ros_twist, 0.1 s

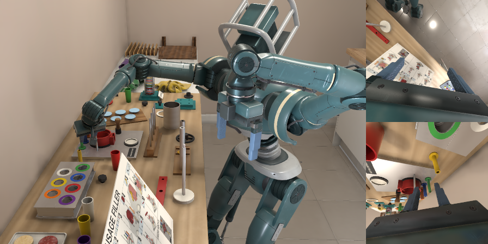R 561 -372 125, -2 -60 -80, 100 -2 -1, 37. L 400 338 389, 0 0 -100, 0 100 0, 110. Base. Camera 928 938 826, -48 -76 -43, -85 53 1

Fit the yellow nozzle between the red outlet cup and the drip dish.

right_twist: {linear: {x: 0.032, y: 0.035, z: -0.040}, angular: {x: -0.16, y: 0.01, z: 0.65}}
right_gripper: {position: 0.037}
left_twist: {linear: {x: 0.000, y: 0.000, z: 0.000}, angular: {x: 0.00, y: 0.00, z: 0.00}}
left_gripper: {position: 0.110}
cmd_vel: {linear: {x: 0.000, y: 0.000}, angular: {z: 0.00}}
